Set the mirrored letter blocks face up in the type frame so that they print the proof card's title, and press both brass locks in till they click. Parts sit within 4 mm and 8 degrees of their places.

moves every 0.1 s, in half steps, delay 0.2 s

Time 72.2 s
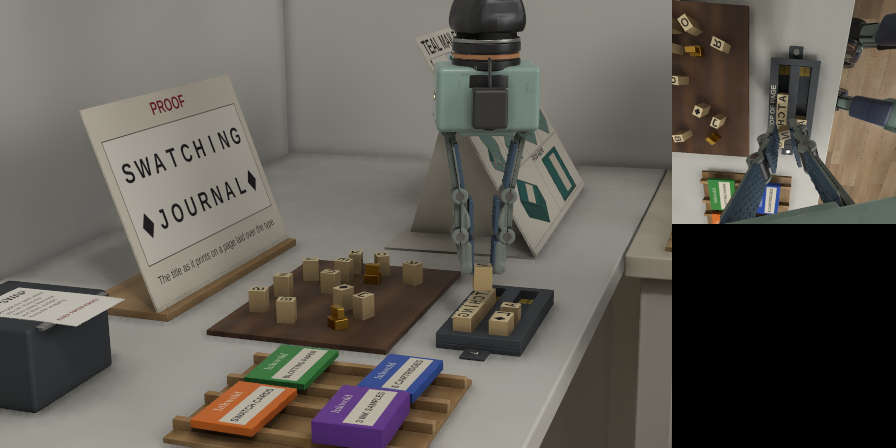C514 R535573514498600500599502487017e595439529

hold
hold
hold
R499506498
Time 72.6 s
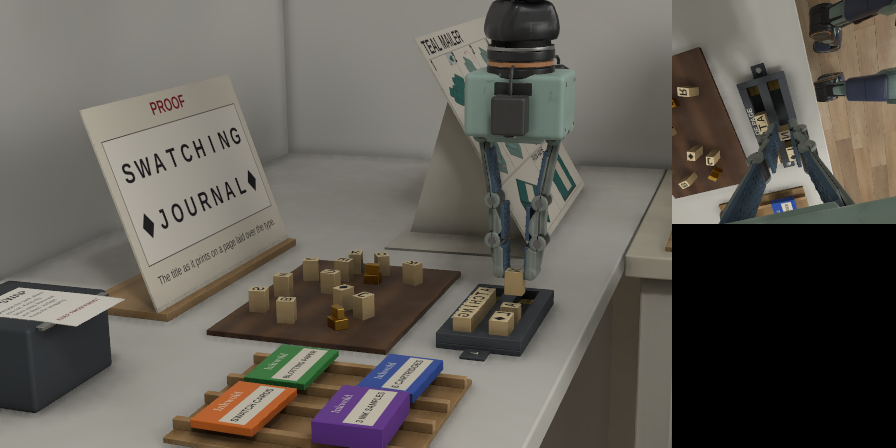C514 R542575516499600500592501461017e597437526

R499514498
R502520499
R503522501
R500522500
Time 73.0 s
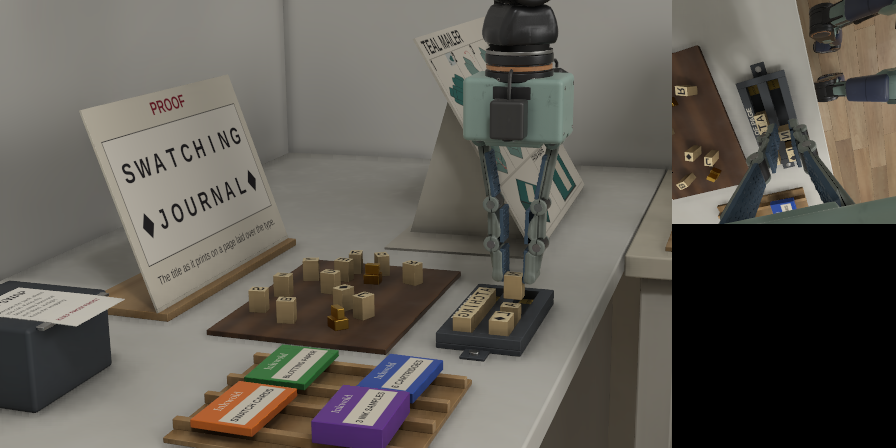C514 R541576516499600500592501462017e596438526

R499518498
R499514498
R499510496
R496504491
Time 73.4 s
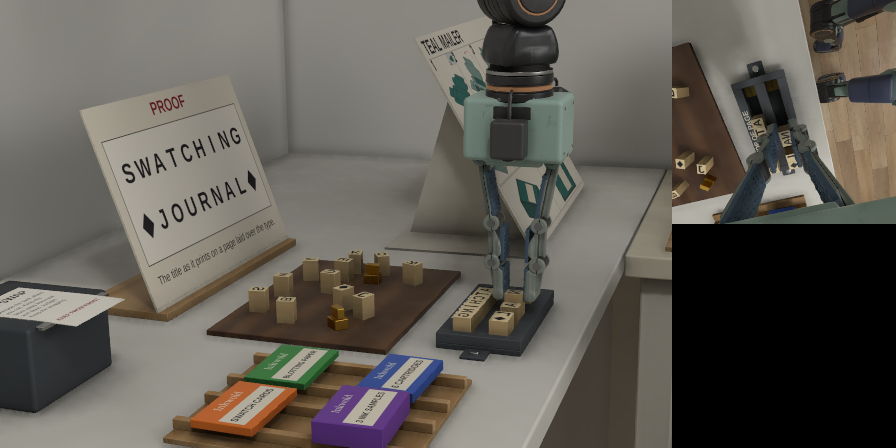C514 R541581516499600500592501462017e592440528

R495502487
R494502485
R494502485498500501500
R496502491
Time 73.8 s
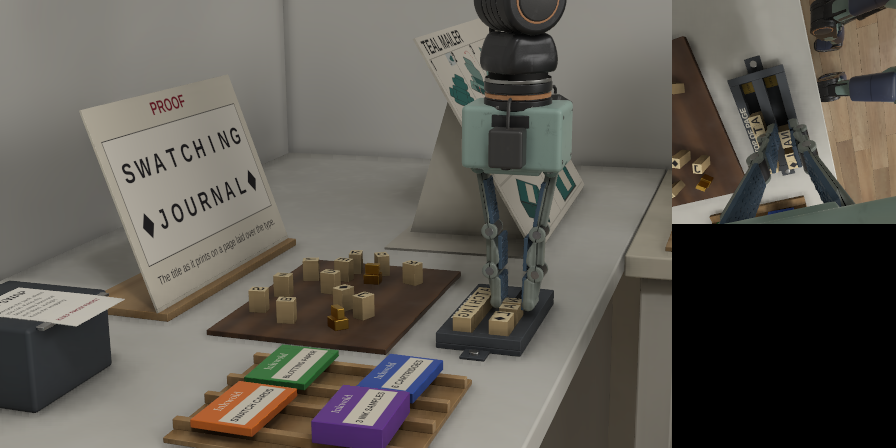C514 R541582514499600500592501462017e590440527

hold
hold
R500500500500500500510
R500500500500500500505
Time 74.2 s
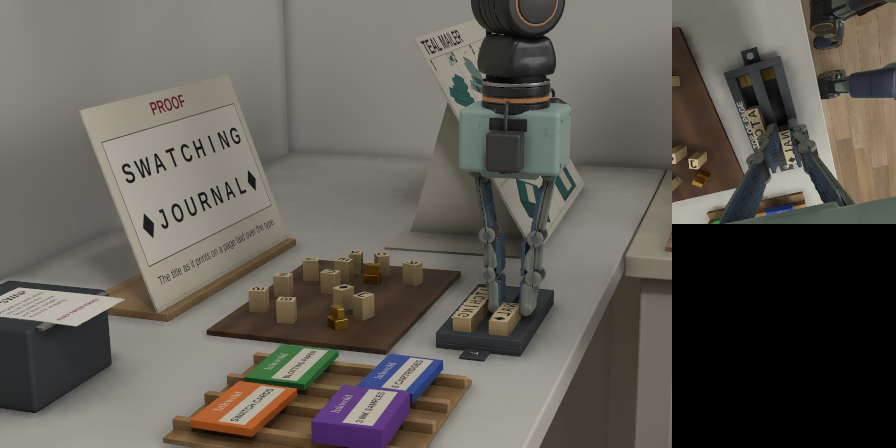C514 R540583512499600500592501462017e589441527

hold
hold
R500496500
R500478500
